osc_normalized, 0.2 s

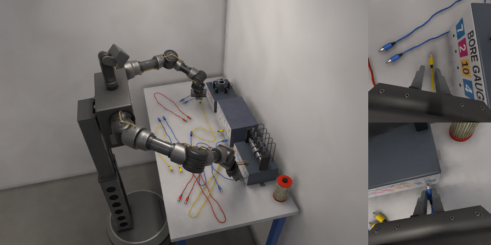R 649 -396 51, 46 -2 -89, -3 -100 0, 13. L 623 369 65, 15 43 -89, 95 -33 1, 26. Base. Camera 146 -1315 1413, 15 73 -67, 97 -24 -4

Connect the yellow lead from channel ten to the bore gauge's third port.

[0.000, 0.000, 0.000, 0.000, 0.000, 0.000, 1.00, 0.000, 0.000, 0.000, 0.000, 0.000, 0.000, 0.53, 0.000, 0.000, 0.000]
